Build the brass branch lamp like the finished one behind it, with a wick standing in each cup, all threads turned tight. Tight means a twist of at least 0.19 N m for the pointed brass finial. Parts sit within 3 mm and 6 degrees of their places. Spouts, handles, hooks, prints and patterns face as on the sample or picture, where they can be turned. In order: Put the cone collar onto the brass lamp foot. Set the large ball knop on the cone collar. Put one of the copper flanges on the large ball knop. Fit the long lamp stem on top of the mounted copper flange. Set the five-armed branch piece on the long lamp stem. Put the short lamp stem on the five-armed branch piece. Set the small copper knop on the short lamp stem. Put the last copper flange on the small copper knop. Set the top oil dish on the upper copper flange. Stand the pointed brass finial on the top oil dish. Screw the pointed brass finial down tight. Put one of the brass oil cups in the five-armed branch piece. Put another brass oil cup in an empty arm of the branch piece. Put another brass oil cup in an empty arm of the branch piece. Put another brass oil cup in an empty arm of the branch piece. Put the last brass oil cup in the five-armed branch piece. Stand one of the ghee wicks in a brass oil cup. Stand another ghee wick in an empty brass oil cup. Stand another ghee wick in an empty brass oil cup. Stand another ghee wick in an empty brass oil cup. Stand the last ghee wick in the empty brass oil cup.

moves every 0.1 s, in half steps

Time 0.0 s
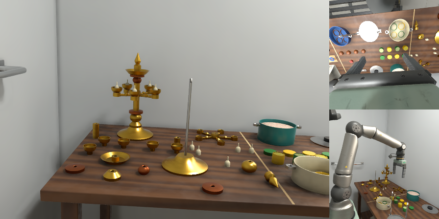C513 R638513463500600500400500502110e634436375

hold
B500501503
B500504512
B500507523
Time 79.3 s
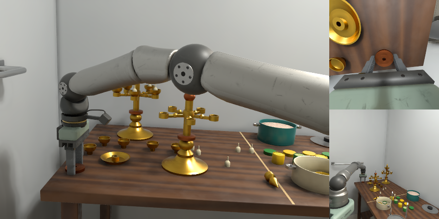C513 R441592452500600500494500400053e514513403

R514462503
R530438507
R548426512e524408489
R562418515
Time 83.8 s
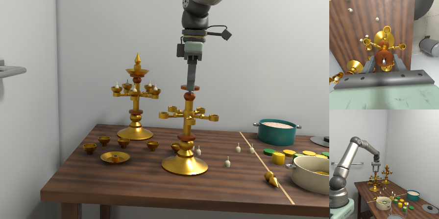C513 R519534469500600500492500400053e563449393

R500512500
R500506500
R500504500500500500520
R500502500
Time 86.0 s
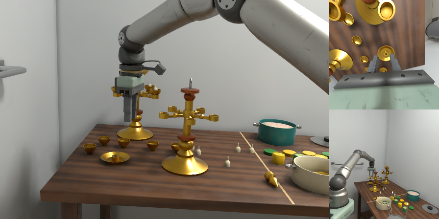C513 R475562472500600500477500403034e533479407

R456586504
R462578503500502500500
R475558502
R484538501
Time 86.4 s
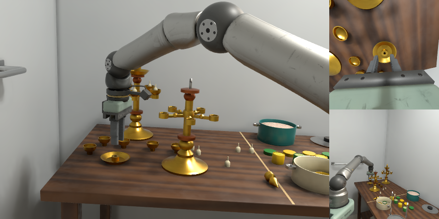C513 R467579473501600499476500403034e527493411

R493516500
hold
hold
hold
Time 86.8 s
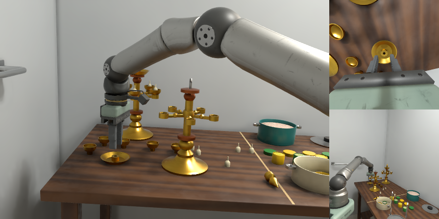C513 R466581473500600500476500403034e526495411

hold
R500506500
R500514500
R500522500
R500528500
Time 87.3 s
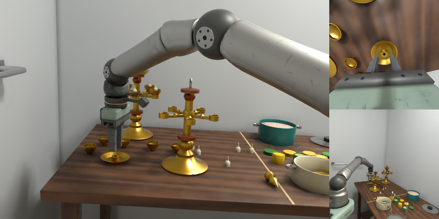C513 R466583473500600500476500403034e526496411

R500532500
R500530500
R502522499
R500516500
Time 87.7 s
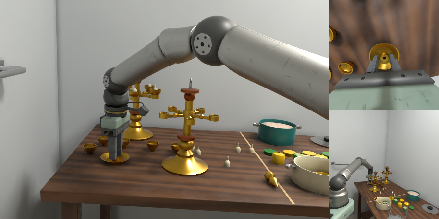C513 R466590473500600500476500403034e525499412

R500512500
hold
hold
R499500498500500500466
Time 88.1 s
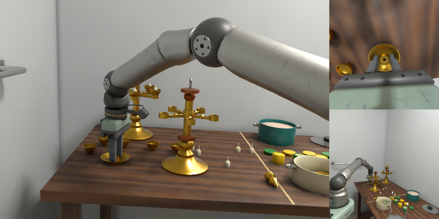C513 R466591473500600500476500403034e525500412

hold
R500500500
hold
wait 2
R500484500
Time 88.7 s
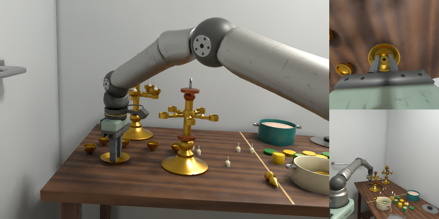C513 R466591472500600500476500403024e525500412

R503462501
R508436502
R515416502
R527406502
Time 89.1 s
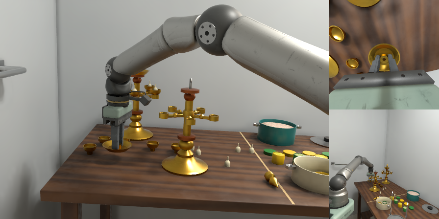C513 R468582473500600500476500403024e528492411

R536404501
R544408503500502500500e529436479
R547408503
R547408503500502500500
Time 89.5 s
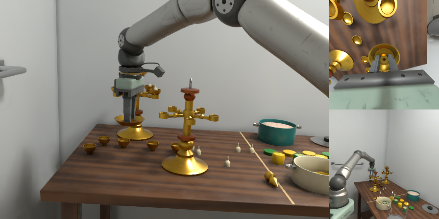C513 R477558473500600500475500403024e534478406

R550410504
R552412503499502498500
R555414501499504498500
R561418499
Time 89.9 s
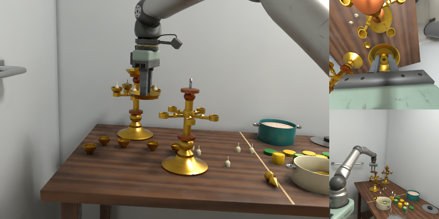C513 R489539474500600500473500404024e543466403

R567424498500502500500
R568434495
R564446493
R548460493
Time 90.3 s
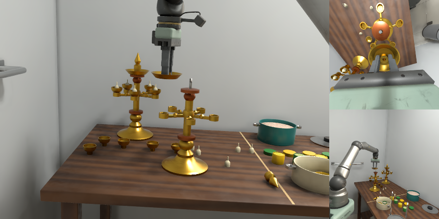C513 R503524473500600500472500404024e553456398

R530474495
R515488498
hold
hold
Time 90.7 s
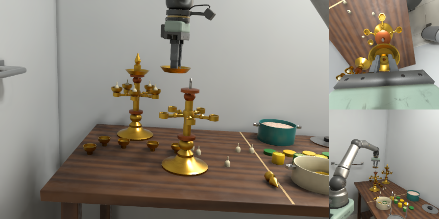C513 R508521472500600500472500404024e556454396

hold
hold
R510500496
R523500492
R536498489
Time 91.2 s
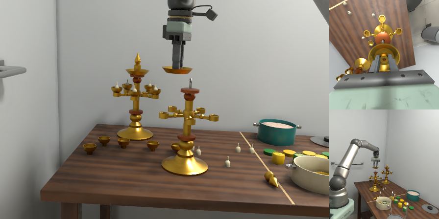C513 R509521471500600500472500404024e558452395

R540500489
R537502491
R529502493
R517504494
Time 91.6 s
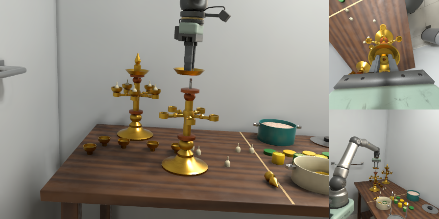C513 R518522469500600500472500404024e562449392

R510506496
R504508500
R502508499
R500508500
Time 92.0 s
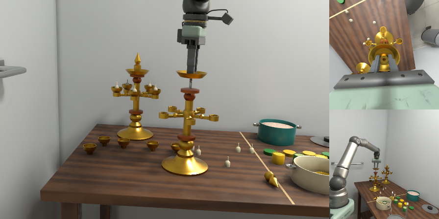C513 R519524469500600500472500404024e563448391

R500508500
R500508500
R500510500
R500516500
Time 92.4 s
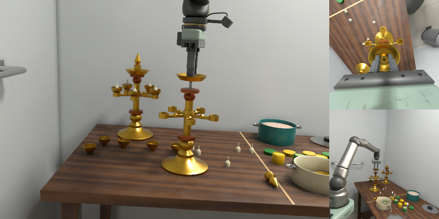C513 R519526469500600500472500404024e563449392

R500520500
R500518500
R500516500
R500512500
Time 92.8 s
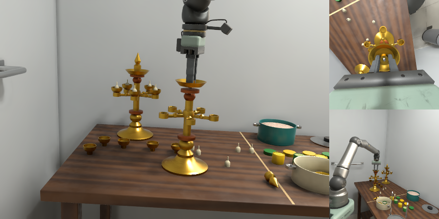C513 R519530469500600500472500404024e562449392

R500508500
R500504500
R500504500500500500510
hold
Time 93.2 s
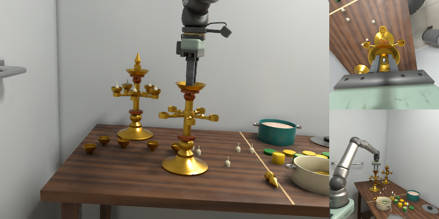C513 R519532469500600500472500404025e562449393

hold
hold
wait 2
R503482498500502500500
R510466496500506500500
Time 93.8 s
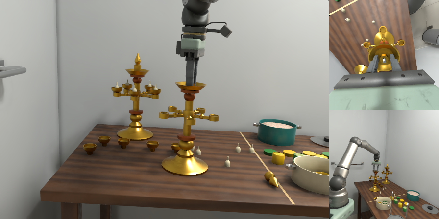C513 R519532469500600500472500404034e562449392

R525458491501514497500
R541460486500522496500
R555474479497528495500
R564492478496532493500
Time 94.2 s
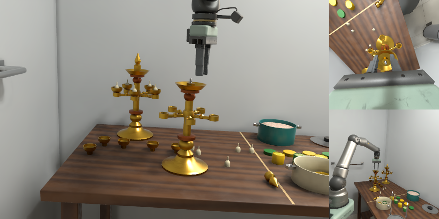C513 R526523466502600499460500408034e567445388

R567516479496536493500
R566538477496536493500
R564554478496534493500
R563564479494534494500
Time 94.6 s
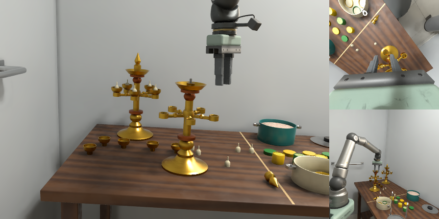C513 R542530461507600494434500425034e571443384

R559572481495534496500
R556576481495534496500e492504510
R554576480494536494500
R552576481494536494500
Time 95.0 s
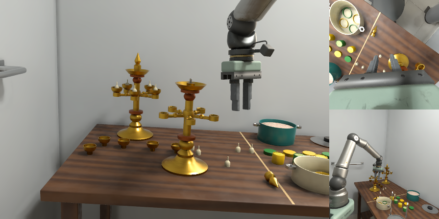C513 R554544457508599489419500442034e570444387

R551578484493534497500
R553578483493534497500
R550580482493534497500
R550580482494534499500
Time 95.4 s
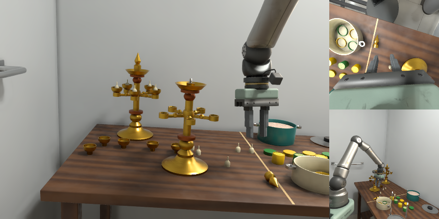C513 R567564452506598481405500469034e568448395

R547576484494532499500
R543570485494528499500
R530552488494520499500
R519534493497512499500
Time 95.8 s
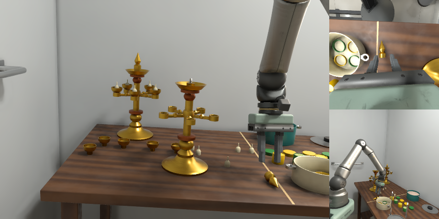C513 R576579449502597476401500490034e567454405

R508516497500506500500
hold
hold
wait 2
R500506500
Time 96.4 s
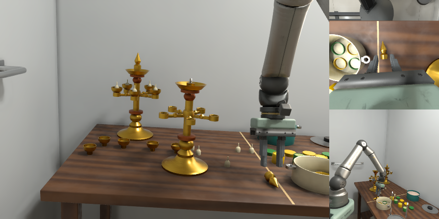C513 R577581449502597476400500492034e567455406

R500514500
R500522500
R500528500
R500530500
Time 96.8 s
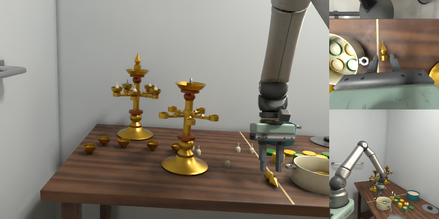C513 R577586449502597476400500492034e566457409

R498530501
R500524500
R501516502
R500510500
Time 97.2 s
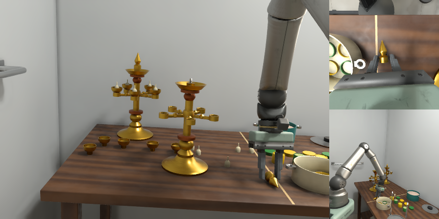C513 R577591449502597476400500492034e565460412

R500506500
hold
hold
R500500500500500500466
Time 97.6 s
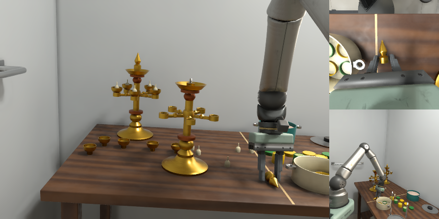C513 R577592449502597476400500492034e565460413

hold
hold
hold
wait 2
R497480499497496499500
